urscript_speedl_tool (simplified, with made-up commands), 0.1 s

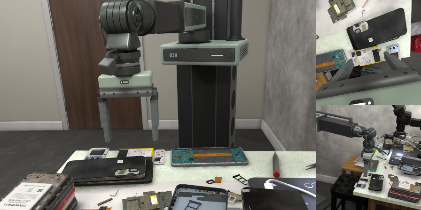R -73 243 568, 0 100 0, -100 0 6, 97. Camera 303, -2 29 96, 100 5 0

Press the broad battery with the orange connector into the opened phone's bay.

speedl(in_tool([0.000, 0.000, 0.000, 0.00, 0.00, 0.00]), a=5)
rq_move(30)
